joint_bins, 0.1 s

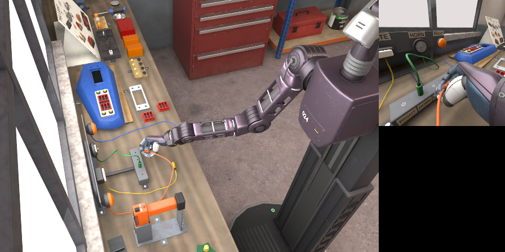R joints 12 9 9 73 -9 -28 71, 580 -293 888, 63 28 -73, 51 -85 11, 0, tips 19 36 90, 16 42 91, 6 38 52, -9 37 47, -18 35 42. Torso joints 828. Base. Camera 728 550 2039, -24 -61 -75, -94 33 3

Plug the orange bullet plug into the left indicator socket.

127 136 119 132 132 117 124 0 128 128 128 128 128 128 128 128 128 128 128 128 128 128 128 128 128 128 128
